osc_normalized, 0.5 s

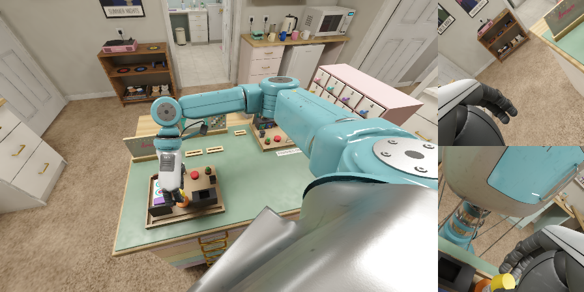R 353 -111 116, 0 0 -100, -71 70 0, 19, tips 16 28 124, 24 61 125, 6 63 125. L 418 299 196, 0 -1 -100, -94 35 -1, 60, tips 15 -9 125, 24 -84 125, 7 -84 125. Base. Head -42 47. Camera 123 -53 533, 51 -46 -73, -67 -74 0

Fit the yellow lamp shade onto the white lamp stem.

[-0.009, 0.000, -0.038, -0.010, 0.010, -0.001, 0.90, -0.007, 0.006, 0.000, 0.000, 0.000, 0.000, 0.000, 0.000, 0.000, 0.000, 0.000, 0.000, 0.000, 0.000, 0.000, -0.24, 0.000, 0.000, 0.000, 0.000, 0.000, 0.000, 0.000, 0.000, 0.000, 0.000, 0.000, 0.000, 0.000, 0.000]
